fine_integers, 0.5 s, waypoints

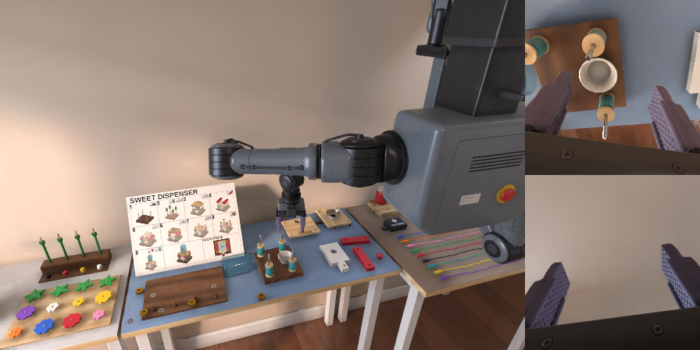R 513 -245 472, 95 6 31, 10 87 -49, 94. L 344 313 150, 0 0 -100, -25 -97 0, 78. Base. Camera -555 608 845, 88 -19 -44, -22 -98 -2
51333,-24477,47219,-3793,12133,-4072,9400,34441,31333,14951,-31163,3879,-67,7831,0,0,0

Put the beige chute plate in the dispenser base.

51332,-24490,47146,-3805,12092,-4068,9400,39638,27090,12951,-30352,-8049,-19,3196,-14,-4,3
